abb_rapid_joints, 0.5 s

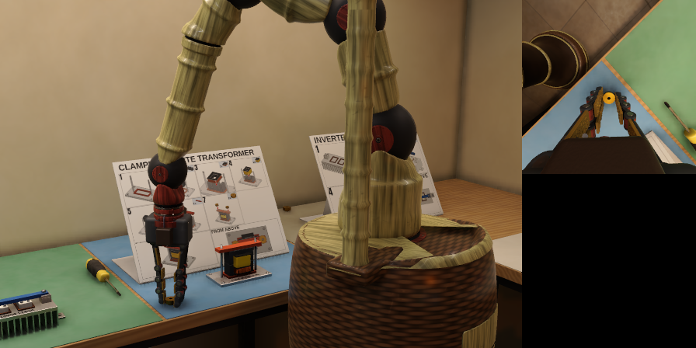R joints -23 15 46 101 0 17 -97, 441 173 823, 1 0 -100, 87 50 1, 24. Torso joints 266. Base. Camera -587 1155 1420, 60 -76 -23, -78 -62 0
MoveAbsJ [-22.8,14.9,46.5,101.0,-0.3,16.9,-97.0], vmax, fine, tool0;
g_MoveTo 23.5;
Set_torso [265.8];
Set_base [0.0,0.0,0.0];

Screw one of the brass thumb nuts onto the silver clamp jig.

MoveAbsJ [-20.7,6.9,42.8,105.9,0.1,23.9,-106.2], vmax, fine, tool0;
g_MoveTo 17.7;
